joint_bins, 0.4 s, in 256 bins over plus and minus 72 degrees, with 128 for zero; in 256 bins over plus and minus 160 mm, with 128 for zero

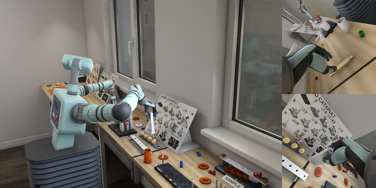R joints 84 99 -53 131 104 -89 90, 473 -287 229, 0 0 -100, 100 -8 0, 11, tips 13 29 104, 20 53 104, 3 52 103. L joints 62 71 -39 41 158 -123 -62, 528 497 68, 0 -1 -100, -2 100 -1, 29, tips 12 -19 105, 18 -60 105, 4 -60 105. Torso joints 167. Base. Camera -274 -1656 816, 43 86 -27, 89 -46 -3

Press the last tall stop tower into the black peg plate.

148 99 120 136 137 98 169 0 128 128 128 128 128 128 128 128 128 124 120 141 121 116 125 124 89 128 128 128 128 128 128 128 128 128 128 128 128 128
